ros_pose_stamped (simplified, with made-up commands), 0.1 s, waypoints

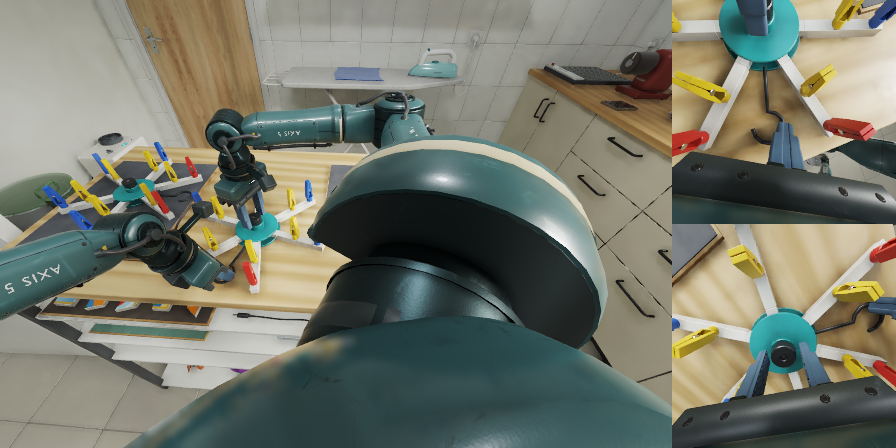R 426 -383 52, 1 0 -100, -3 100 0, 42. L 393 -243 21, -7 -39 -92, -98 19 -1, 0. Base. Head -65 45. Camera 64 -73 459, 30 -64 -70, -90 -43 0
right_pose: {position: {x: 0.4259, y: -0.3829, z: 0.0520}, orientation: {x: -0.016, y: 1.000, z: 0.000, w: 0.006}}
right_gripper: {position: 0.0421}
left_pose: {position: {x: 0.3930, y: -0.2433, z: 0.0207}, orientation: {x: 0.623, y: -0.756, z: 0.132, w: 0.154}}
left_gripper: {position: 0.0000}
base: {forward: 0.0000, left: 0.0000, turn_left: 0.000}
head: {pan: -1.128, tilt: 0.781}

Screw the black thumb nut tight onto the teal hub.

right_pose: {position: {x: 0.4260, y: -0.3831, z: 0.0517}, orientation: {x: -0.014, y: 1.000, z: 0.001, w: 0.006}}
right_gripper: {position: 0.0381}
left_pose: {position: {x: 0.3923, y: -0.2432, z: 0.0167}, orientation: {x: 0.618, y: -0.761, z: 0.128, w: 0.153}}
base: {forward: -0.0001, left: -0.0001, turn_left: 0.000}
